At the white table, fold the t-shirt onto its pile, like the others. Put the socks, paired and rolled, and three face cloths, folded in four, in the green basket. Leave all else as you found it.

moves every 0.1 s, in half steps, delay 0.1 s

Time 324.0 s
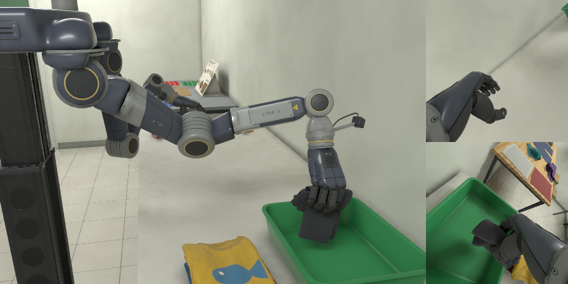C518 R565607448495596529516530406014t514530625i521559626m504560626r487554621l472555609e486568468 L480601614526597503404526489044t515483624i521424625m504424626r488423621l473421610e417603556

R507554493511500502500e506500487
R505546482506500502500e507500485
R503542476504500500500
R503542473504500500500
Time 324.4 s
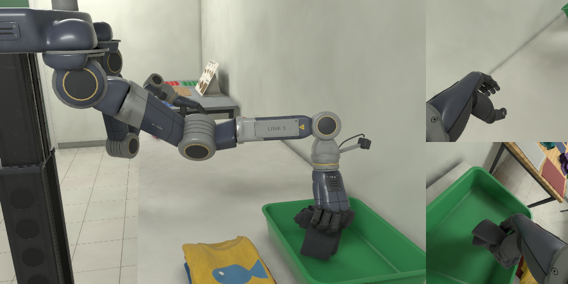C518 R567619447493593536516536408014t514530625i521559626m504560626r487554621l472555609e487569465 L480601614526597503404526489044t515483624i521424625m504424626r488423621l473421610e417603556

R504536464501500498500
R504526453497500498500
R506522449496500500500
R505522451496500500500
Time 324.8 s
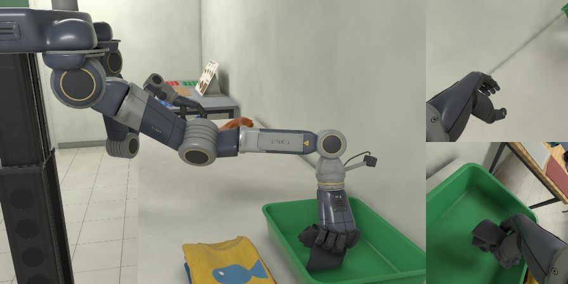C518 R568627438493593535516536408014t514530625i521559626m504560626r487554621l472555609e488570459 L480601614526597503404526489044t515483624i521424625m504424626r488423621l473421610e417603556

R504518460492500497500
R503514469488500497500
R504512472488500497500
R502514471488500497500
